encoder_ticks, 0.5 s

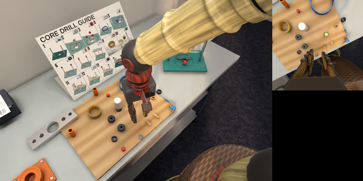R joints -7 -7 27 119 -2 41 35, 424 46 118, 0 -2 -100, -44 -90 2, 31. Torso joints 130. Camera 170 294 700, 46 -42 -78, -69 -72 -1
1963,1970,2353,3398,2027,2516,2443,31,130

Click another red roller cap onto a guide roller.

1797,2005,2384,3390,2048,2462,2532,31,130
